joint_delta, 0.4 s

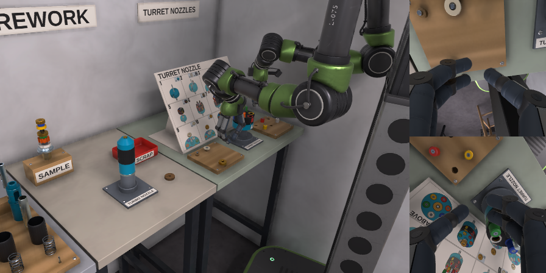R joints -15 -22 119 -36 -80 -113, 353 -215 145, 0 1 -100, -63 78 1, 22, tips 0 -20 146, 12 19 147, -12 19 147. L joints -22 -8 98 40 -94 85, 348 35 93, 0 0 -100, -48 -88 0, 15, tips 0 16 145, 12 -16 146, -12 -16 147. Torso joints 787. Base. Camera -11 961 602, 39 -80 -46, -88 -47 6

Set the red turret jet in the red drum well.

R701491392529702413500t500500500i500500500m500499500 L500500500500500500501t500500500i500500500m500501500 B500500500
